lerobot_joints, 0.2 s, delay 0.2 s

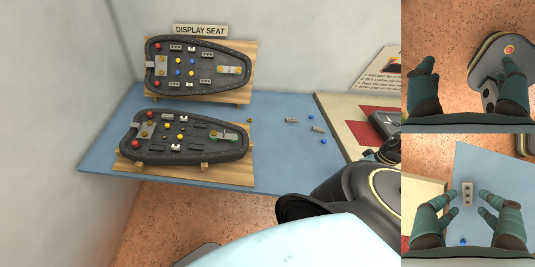R joints 89 114 -133 61 -65 53 50, 70 -729 834, 0 0 -100, 38 93 0, 37, tips 19 -26 132, 19 26 131, -19 27 131, -19 -26 131. L joints -21 28 -42 51 -162 18 -30, 63 318 485, 0 0 -100, 48 -88 0, 112, tips 19 66 131, 19 -66 131, -19 -66 131, -19 66 131. Torso joints 757. Base. Head -29 50. Camera 117 -39 1453, 56 -31 -77, -48 -88 0
{"right_j1.pos": 89.2, "right_j2.pos": 114.4, "right_j3.pos": -132.7, "right_j4.pos": 60.9, "right_j5.pos": -65.2, "right_j6.pos": 53.1, "right_j7.pos": 50.4, "right_grip.pos": 33, "right_thumb_x.pos": 18.8, "right_thumb_y.pos": -26.5, "right_thumb_z.pos": 131.5, "right_index_x.pos": 18.6, "right_index_y.pos": 26.3, "right_index_z.pos": 131.2, "right_middle_x.pos": -18.6, "right_middle_y.pos": 26.5, "right_middle_z.pos": 130.9, "right_ring_x.pos": -18.6, "right_ring_y.pos": -26.4, "right_ring_z.pos": 130.9, "left_j1.pos": -20.5, "left_j2.pos": 27.6, "left_j3.pos": -41.5, "left_j4.pos": 50.5, "left_j5.pos": -162.3, "left_j6.pos": 17.8, "left_j7.pos": -30.1, "left_grip.pos": 100, "left_thumb_x.pos": 18.6, "left_thumb_y.pos": 66.1, "left_thumb_z.pos": 131.0, "left_index_x.pos": 18.6, "left_index_y.pos": -66.1, "left_index_z.pos": 131.1, "left_middle_x.pos": -18.6, "left_middle_y.pos": -66.1, "left_middle_z.pos": 131.1, "left_ring_x.pos": -18.6, "left_ring_y.pos": 66.1, "left_ring_z.pos": 131.0, "t1.pos": 757.3, "forward.pos": 0.0, "left.pos": 0.0, "turn_left.pos": 0.0, "pan.pos": -28.7, "tilt.pos": 50.0}

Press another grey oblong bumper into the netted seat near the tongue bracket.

{"right_j1.pos": 99.8, "right_j2.pos": 111.3, "right_j3.pos": -146.1, "right_j4.pos": 55.0, "right_j5.pos": -61.7, "right_j6.pos": 50.6, "right_j7.pos": 48.0, "right_grip.pos": 32, "right_thumb_x.pos": 18.8, "right_thumb_y.pos": -26.4, "right_thumb_z.pos": 131.5, "right_index_x.pos": 18.6, "right_index_y.pos": 26.1, "right_index_z.pos": 131.4, "right_middle_x.pos": -18.6, "right_middle_y.pos": 26.8, "right_middle_z.pos": 130.9, "right_ring_x.pos": -18.6, "right_ring_y.pos": -26.7, "right_ring_z.pos": 130.9, "left_j1.pos": -20.4, "left_j2.pos": 27.5, "left_j3.pos": -41.6, "left_j4.pos": 50.3, "left_j5.pos": -162.2, "left_j6.pos": 17.6, "left_j7.pos": -30.2, "left_grip.pos": 100, "left_thumb_x.pos": 18.6, "left_thumb_y.pos": 66.1, "left_thumb_z.pos": 131.0, "left_index_x.pos": 18.6, "left_index_y.pos": -66.1, "left_index_z.pos": 131.1, "left_middle_x.pos": -18.6, "left_middle_y.pos": -66.1, "left_middle_z.pos": 131.1, "left_ring_x.pos": -18.6, "left_ring_y.pos": 66.1, "left_ring_z.pos": 131.0, "t1.pos": 757.7, "forward.pos": 0.1, "left.pos": 0.0, "turn_left.pos": 0.0, "pan.pos": -28.7, "tilt.pos": 50.0}
